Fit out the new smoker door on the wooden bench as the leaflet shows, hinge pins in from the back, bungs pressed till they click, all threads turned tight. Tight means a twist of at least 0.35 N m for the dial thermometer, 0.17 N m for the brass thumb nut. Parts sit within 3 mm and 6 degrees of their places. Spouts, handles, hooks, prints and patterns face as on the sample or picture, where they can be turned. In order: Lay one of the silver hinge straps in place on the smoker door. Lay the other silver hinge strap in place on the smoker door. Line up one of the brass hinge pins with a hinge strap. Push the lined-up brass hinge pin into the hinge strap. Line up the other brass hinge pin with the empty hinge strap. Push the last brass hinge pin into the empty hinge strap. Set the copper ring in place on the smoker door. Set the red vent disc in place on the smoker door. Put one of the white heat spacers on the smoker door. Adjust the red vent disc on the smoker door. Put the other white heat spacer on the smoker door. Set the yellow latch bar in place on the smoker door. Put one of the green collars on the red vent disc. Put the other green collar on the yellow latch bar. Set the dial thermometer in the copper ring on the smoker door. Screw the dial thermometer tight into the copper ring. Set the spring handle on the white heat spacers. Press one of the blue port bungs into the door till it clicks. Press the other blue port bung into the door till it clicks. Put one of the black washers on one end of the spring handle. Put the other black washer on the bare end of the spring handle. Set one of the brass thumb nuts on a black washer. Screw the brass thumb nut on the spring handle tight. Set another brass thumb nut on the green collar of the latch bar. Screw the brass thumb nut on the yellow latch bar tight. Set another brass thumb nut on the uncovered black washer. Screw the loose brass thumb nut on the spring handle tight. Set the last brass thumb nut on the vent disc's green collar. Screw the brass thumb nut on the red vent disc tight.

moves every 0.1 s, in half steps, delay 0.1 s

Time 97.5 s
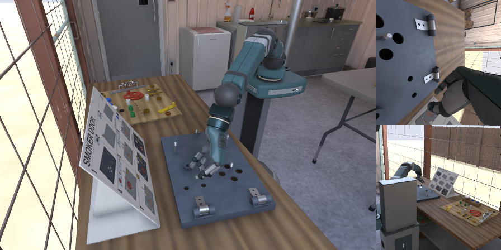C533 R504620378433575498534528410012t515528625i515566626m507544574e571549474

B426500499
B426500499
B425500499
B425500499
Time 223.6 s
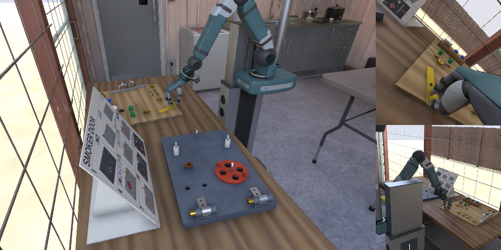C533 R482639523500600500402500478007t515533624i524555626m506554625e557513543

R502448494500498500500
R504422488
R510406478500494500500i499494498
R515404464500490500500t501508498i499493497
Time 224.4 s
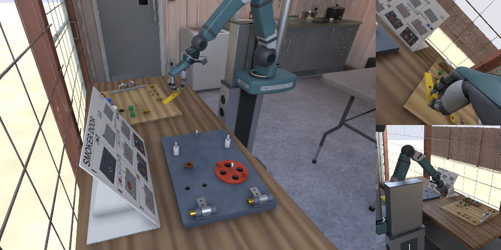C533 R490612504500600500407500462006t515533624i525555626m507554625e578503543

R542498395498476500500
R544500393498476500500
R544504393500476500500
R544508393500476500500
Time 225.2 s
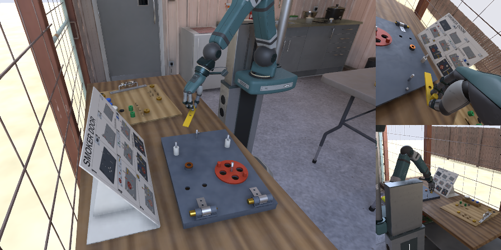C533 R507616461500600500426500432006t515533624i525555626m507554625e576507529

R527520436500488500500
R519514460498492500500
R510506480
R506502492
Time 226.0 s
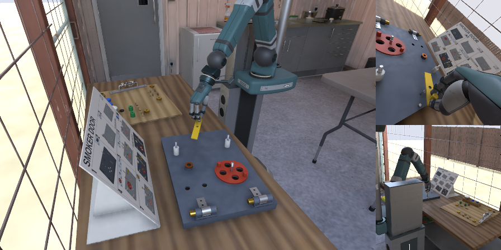C533 R511619451500600500431500427006t515533624i525556626m507554625e574509523

R502506498
hold
hold
hold
R500506500
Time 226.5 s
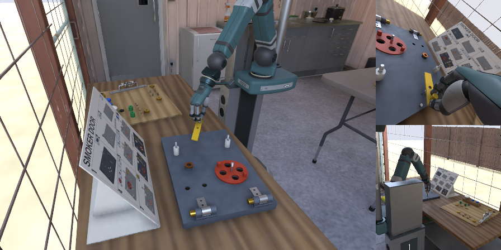C533 R511620451500600500431500427006t515533624i525556626m507554625e574510523

R500512500t502509498i498493498
R500514500
R500512500
R502508500
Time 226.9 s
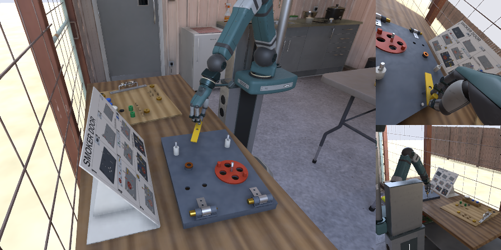C533 R511623451500600500431500427006t516534624i525556626m507554625e573511521

hold
R500498500
hold
hold
hold
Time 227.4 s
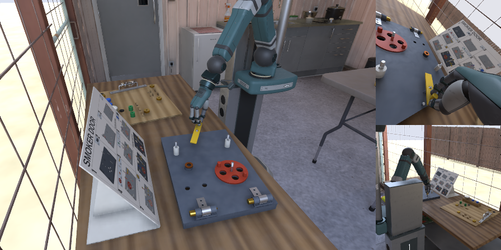C533 R511624451500600500431500427006t516534624i525556626m507554625e573511521

R502510502t501507498i498493497m500498499
R502520504t501506498m500499499
R502526504i498494498
R508528502t501505499
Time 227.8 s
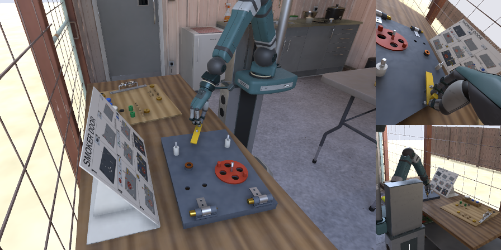C533 R511627451500600500431499427006t516533624i524556626m507554625e571512520

R518518494500496500500m500499500
R526504484500494500500t500504499i499494498
R526500478500492500500
R522502472500492500500
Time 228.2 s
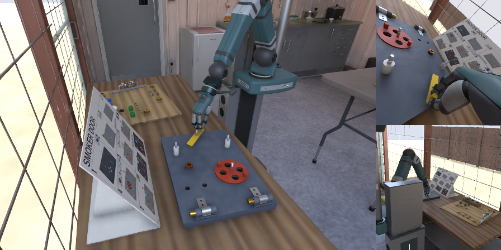C533 R515630449500600500433499425007t517534624i524557626m507554625e572513518

R517506468500494500500t499504499
R511508466500494498500m500501500
R503508466t498505498
R497510466500496500500t497507498i499498499
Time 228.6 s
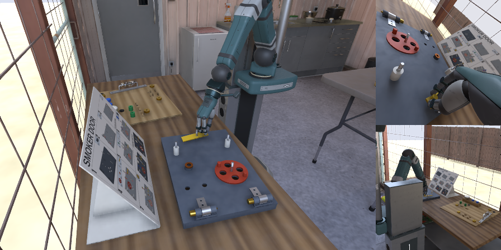C533 R518631443500600500437500423008t518531625i524553625m507554625e571515514

R489510466t498508498i500499500m500498499
R481510470
R474510476i500499500m500498499
R470508481498502502500m500498500
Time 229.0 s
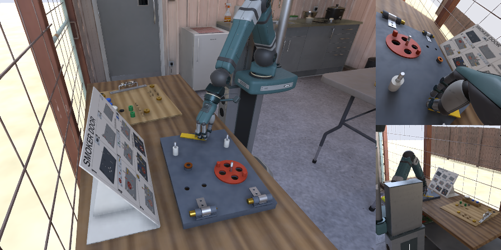C533 R516633437500600500438501422007t521531625i524552625m507554625e569518511

R470504489
R474502496500502500500
Rt494500500i500503501m500502500
Rt494494501i500509501m500508500
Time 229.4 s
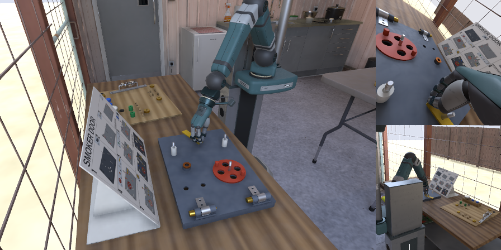C533 R511634433500600500437500423000t522537623i523551625m507553625e566521508

Rt494491501i500513500m500512500
Rt494491501i500511500
Rt493491501
Rt495495500
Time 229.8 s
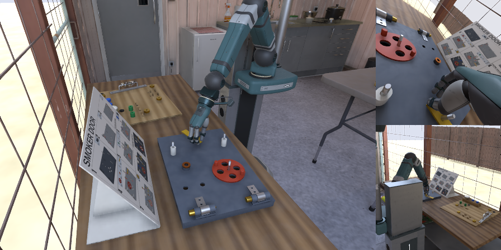C533 R510635434500600500436500423019t517530624i523564625m507564625e566521508

Rt499499500
hold
R500490500t501501500
R500478500t501501500
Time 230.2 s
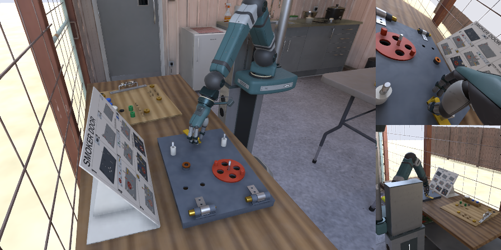C533 R510635434500600500437500423023t514527624i523565625m507565625e566521508

R500466500
R500460500
R500468500
R500478500
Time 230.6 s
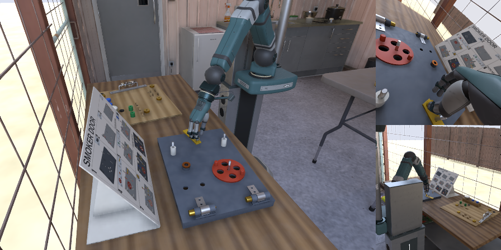C533 R510628434500600500437500423022t515528624i523565625m507565625e568519511

hold
hold
hold
R494494508500502500500
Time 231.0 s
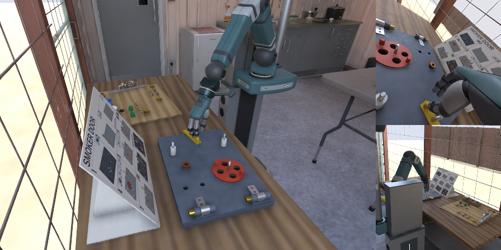C533 R510625434500600500437500423022t515528624i523565625m507565625e569517512

R488486518
R488486520500504500500
R490490518500504500500
R492496510
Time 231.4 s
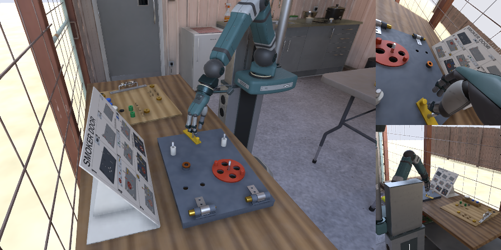C533 R508623437500600500435500424022t515528624i523565625m507565625e569516514

hold
R500500500
hold
R502502500
R508514492500498500500
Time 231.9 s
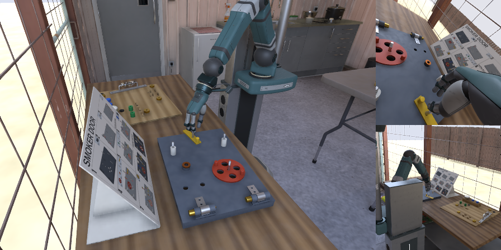C533 R508623438500600500434500424022t515528624i523565625m507565625e569516515

R516528486500496500500
R514544488
R506552494
R502542498
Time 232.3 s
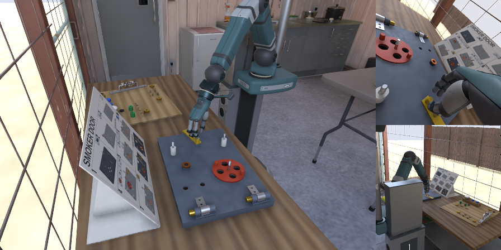C533 R510630436500600500436500423022t515528624i523565625m507565625e568518512

R502526498
R502512500
R500504500
hold
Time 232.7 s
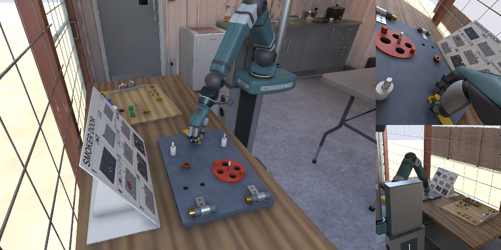C533 R510635436500600500436500423022t515528624i523565625m507565625e566521509

Rt500505500i500495500m500496500
hold
Rt500505500i500495500m500495500
Rt500505500i500495500m500495500
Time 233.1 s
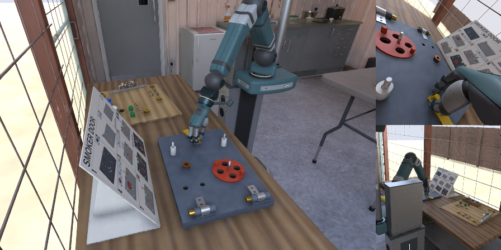C533 R510635436500600500436500423013t515533624i523560625m507561625e566521509

Rt500504500i500495500m500495500
Rt499500500i500494500m500498500
Rt500499500i500494500m500501500
Rt500502499m500499499
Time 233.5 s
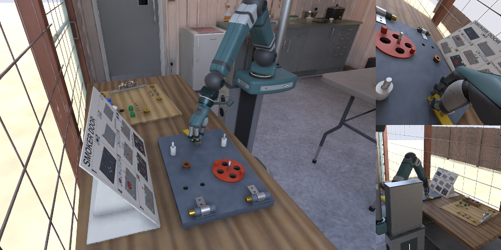C533 R510635436500600500436500423009t515533625i524556626m507559626e566521509

Rt500507498i500499499m499497499
Ri499499498
hold
Ri499498499m500497499
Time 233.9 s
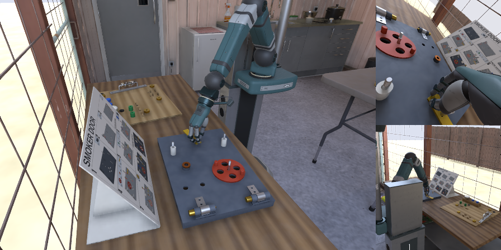C533 R510635436500600500436500423007t515535624i524555625m506558625e566521509

hold
hold
R494500498
R488498496
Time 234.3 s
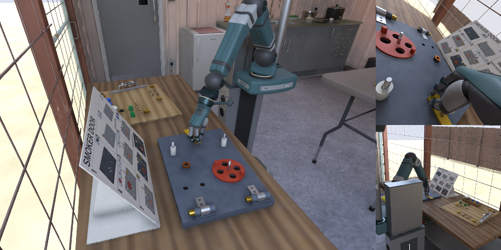C533 R510635435500600500436500423007t515535624i524555625m506558625e566521509

R488498496
R490500498t499504499
R494500498t499501500i500499500m500499500
Rt499499500i500501500m500502500
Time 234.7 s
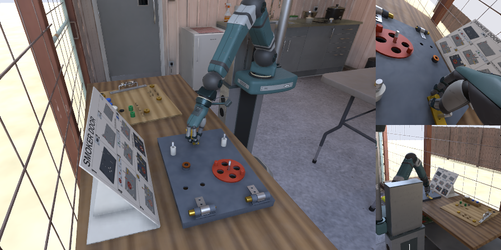C533 R508635435500600500436500423007t516534625i524555626m506558625e565522508

Rt499497500i500503500m500504500
Rt499495500i500505500m500506500
Rt499494500i500509500m500506500
Rt500497500
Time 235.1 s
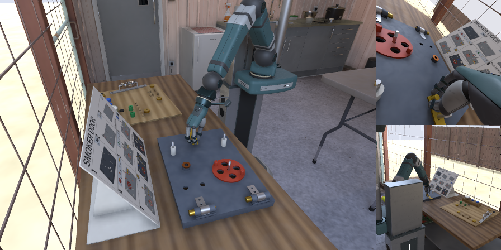C533 R508635435500600500436500423015t515530625i524559626m506562625e565522508

hold
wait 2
R500498500
R500488500
R500478500
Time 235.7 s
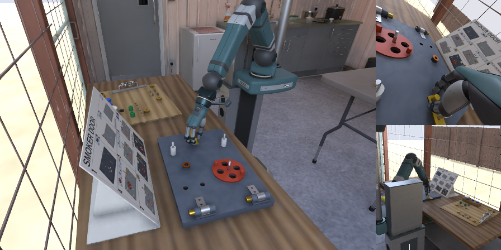C533 R508635435500600500436500423022t515528625i524565626m506565625e565522509

R500468500
R500462500
R500466500
R500478500
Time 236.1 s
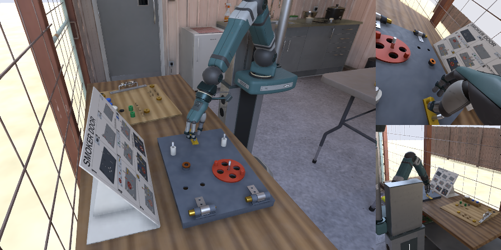C533 R508628434500600500436500423022t515528625i524565626m506565625e567519511

hold
R500498500
hold
hold
R492486508500502500500t500496500i500504500m500504500
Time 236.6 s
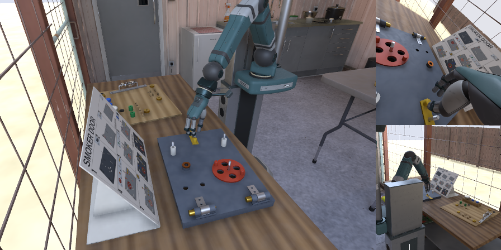C533 R508625434500600500436500423022t515528625i524565626m506565625e568518512

R480470518500506500500
R457468535500512500500
R435474553500516500500
R421486565500518500500
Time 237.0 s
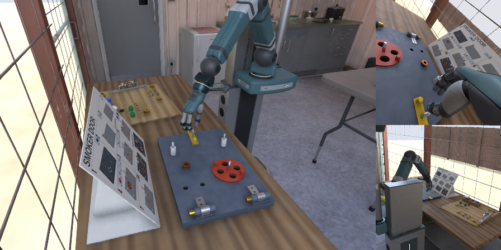C533 R503621439500600500432500426029t515525625i524569626m506569625e568516515

R417494569500520500500
R415498569500520500500
R415500571500518500500
R415500573500518500500
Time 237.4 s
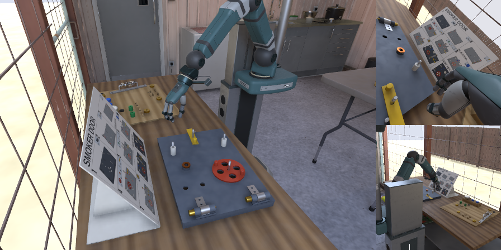C533 R485619453500600500422500437030t515525625i524569626m506569625e562517520

R415500573500518500500
R415500571500518500500
R415500571500518502500
R417502573500516502500
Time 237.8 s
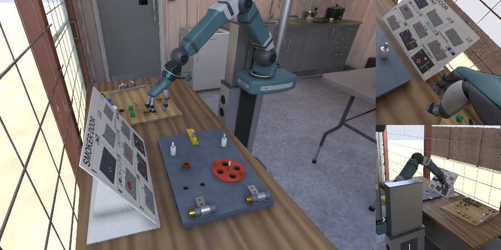C533 R467619468501600500414500449030t515524625i524569626m506569625e554520524

R417502573500516500500
R417504571500516500500
R417508569500516502500
R423510565500514502500
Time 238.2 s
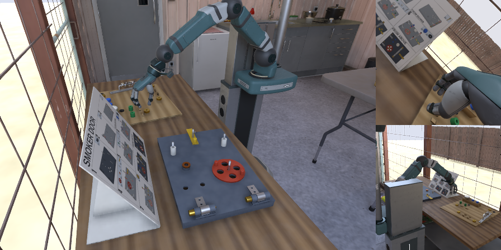C533 R446620485501600500407500462030t515524625i524569626m506569625e543528530

R433512559500512500500
R453510543500508500500
R470506527500504502500
R486502514500502502500
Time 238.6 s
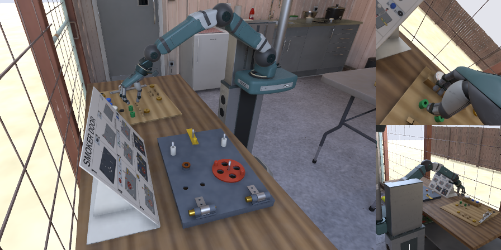C533 R434622495500600500405500470030t515524625i524569626m506569625e537534532

hold
hold
hold
R502512498
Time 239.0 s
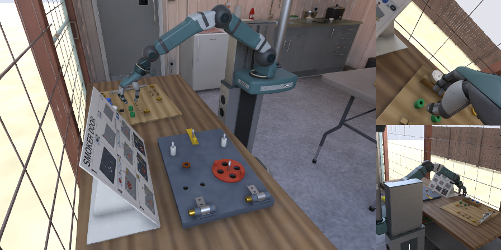C533 R432622496500600500405500470030t515524625i524569626m506569625e536535533

R502526498
R502546496
R502562494500498500500
R502558494
